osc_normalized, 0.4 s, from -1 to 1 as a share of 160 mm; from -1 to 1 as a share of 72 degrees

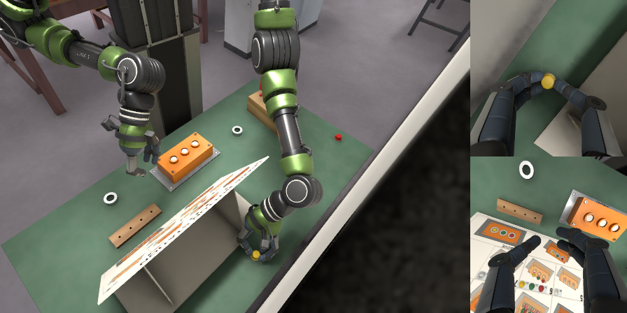R 223 -238 1031, 0 0 -100, -57 82 0, 24, tips 0 -21 145, 12 20 147, -12 20 147. L 530 -112 871, 24 -28 -93, -75 -66 0, 15, tips 0 16 144, 12 -16 146, -12 -16 146. Base. Camera 657 -339 1604, -45 41 -79, 62 78 6

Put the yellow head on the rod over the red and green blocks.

[0.000, 0.000, 0.000, 0.000, 0.000, 0.000, 0.62, 0.000, 0.000, 0.000, 0.000, 0.000, 0.000, 0.000, 0.000, 0.000, 0.002, -0.009, 0.073, 0.000, 0.000, 0.000, 0.99, 0.000, -0.006, 0.002, 0.000, 0.000, 0.000, 0.000, 0.008, -0.003, 0.000, 0.000, 0.000]
